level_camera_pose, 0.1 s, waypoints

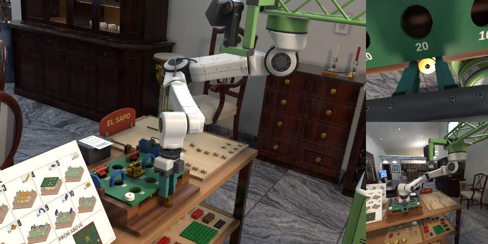R 0 648 1119, 0 100 0, 54 0 84, 30. Base. Camera 720, 3 35 94, 100 -8 0
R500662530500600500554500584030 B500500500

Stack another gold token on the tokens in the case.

R500663530500600500554500584016
